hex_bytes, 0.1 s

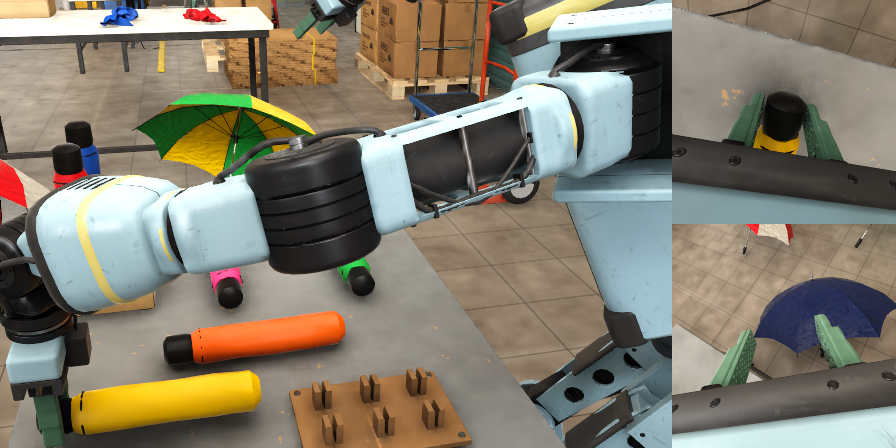R -52 226 1482, -60 64 48, 62 -2 79, 65. L -305 510 580, -2 100 0, -24 0 97, 42. Base. Camera 548, 0 42 91, 100 -1 0

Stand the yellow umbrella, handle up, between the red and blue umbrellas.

80080080080080080069A80485D6F27F88937F3B51800800800
